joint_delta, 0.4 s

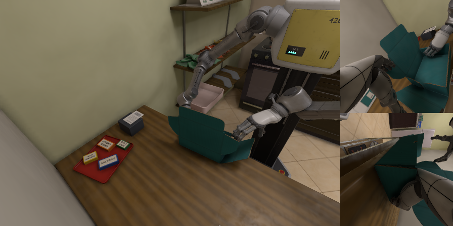R joints -3 50 -20 100 94 -27 -123, 552 -373 892, 81 0 -59, 0 100 -1, 7, tips 17 39 134, 24 62 134, 7 62 135, -11 64 131. L joints 81 29 -122 123 -5 -69 121, 482 -66 1041, 22 -14 -97, -81 53 -26, 104, tips 8 19 128, 25 -121 130, 6 -121 131, -11 -122 127. Torso joints 930. Base. Camera 1059 24 1599, -56 -54 -63, -65 75 -7

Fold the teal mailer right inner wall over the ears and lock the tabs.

R496493509497515498475501t500501500i500501500m500499500r500500501 L499500499499499500500500t500501499i500500500m500500500r500500500 B500500500
